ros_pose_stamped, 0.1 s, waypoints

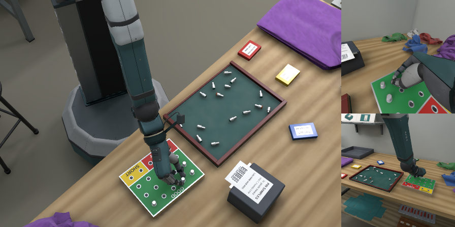R 737 47 38, 35 46 -82, 81 -59 1, 2, tips 14 34 125, 16 59 125, 6 44 66. Camera 1164 -145 1133, -50 19 -84, 38 93 -1
pose: {position: {x: 0.7373, y: 0.0474, z: 0.0383}, orientation: {x: -0.849, y: -0.433, z: -0.274, w: 0.132}}
gripper: {position: 0.0021}
thumb: {thumb_x: 0.0141, thumb_y: 0.0341, thumb_z: 0.1247}
index: {index_x: 0.0159, index_y: 0.0585, index_z: 0.1253}
middle: {middle_x: 0.0063, middle_y: 0.0437, middle_z: 0.0660}

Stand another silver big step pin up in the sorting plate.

pose: {position: {x: 0.7372, y: 0.0470, z: 0.0375}, orientation: {x: -0.849, y: -0.434, z: -0.271, w: 0.134}}
gripper: {position: 0.0087}
thumb: {thumb_x: 0.0145, thumb_y: 0.0287, thumb_z: 0.1246}
index: {index_x: 0.0154, index_y: 0.0630, index_z: 0.1253}
middle: {middle_x: 0.0063, middle_y: 0.0437, middle_z: 0.0661}
